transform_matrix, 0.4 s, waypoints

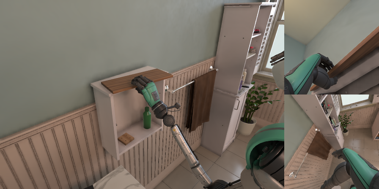R 245 -481 431, 74 36 -57, 11 -90 -41, 96, tips 15 -12 123, 21 106 124, 4 106 125, -13 107 122, -28 104 102. L 608 196 382, 100 6 0, 0 0 -100, 28, tips 15 -25 124, 21 -69 126, 4 -68 125, -12 -69 122, -27 -71 109. Camera 46 685 704, 66 -60 -45, -68 -73 -2
right matrix: 0.662 0.115 0.741 0.245 -0.242 -0.903 0.356 -0.481 0.709 -0.415 -0.570 0.431; gripper: 0.096; thumb: 0.015 -0.012 0.123; index: 0.021 0.106 0.124; middle: 0.004 0.106 0.125; ring: -0.013 0.107 0.122; little: -0.028 0.104 0.102
left matrix: 0.056 -0.001 0.998 0.608 -0.998 -0.002 0.056 0.196 0.002 -1.000 -0.001 0.382; gripper: 0.028; thumb: 0.015 -0.025 0.124; index: 0.021 -0.069 0.126; middle: 0.004 -0.068 0.125; ring: -0.012 -0.069 0.122; little: -0.027 -0.071 0.109

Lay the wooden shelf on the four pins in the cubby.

right matrix: 0.663 0.117 0.740 0.245 -0.240 -0.902 0.358 -0.481 0.709 -0.415 -0.570 0.431
left matrix: 0.056 -0.002 0.998 0.611 -0.998 -0.003 0.056 0.196 0.003 -1.000 -0.002 0.381; index: 0.021 -0.068 0.125
